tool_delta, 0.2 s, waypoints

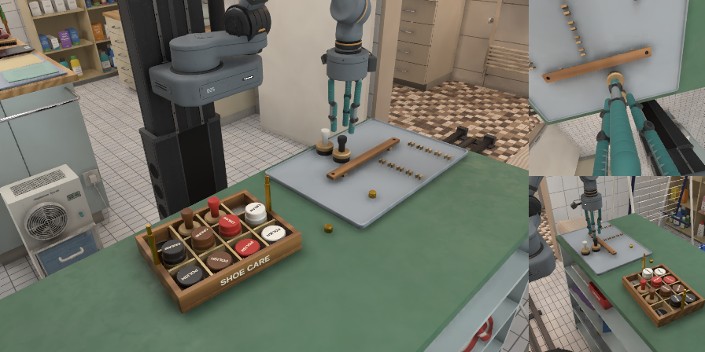R 187 488 1023, -1 100 0, -34 0 -94, 38. Base. Camera 602, -3 53 85, 100 5 0

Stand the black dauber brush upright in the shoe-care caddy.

R499501508500501500500 B500501500
